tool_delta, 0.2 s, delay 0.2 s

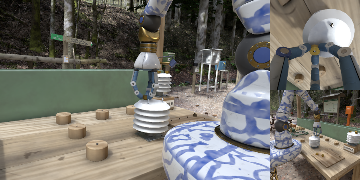R 44 126 683, -1 100 0, -41 0 -91, 19, tips 0 -18 146, 16 8 146, -14 9 146. Camera 266, 1 16 99, 100 -4 0

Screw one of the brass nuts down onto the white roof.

R500500499500500599484t500507497i490497496m509494495
